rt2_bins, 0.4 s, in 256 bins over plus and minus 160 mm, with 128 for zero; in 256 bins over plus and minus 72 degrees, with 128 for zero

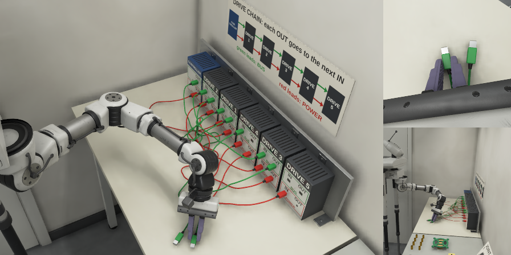R 638 -233 20, -30 -40 -87, -79 62 -1, 15. Base. Camera 337 -820 1053, 32 66 -68, 90 -43 1

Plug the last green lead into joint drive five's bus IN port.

0 128 128 135 128 128 128 255 128 128 128
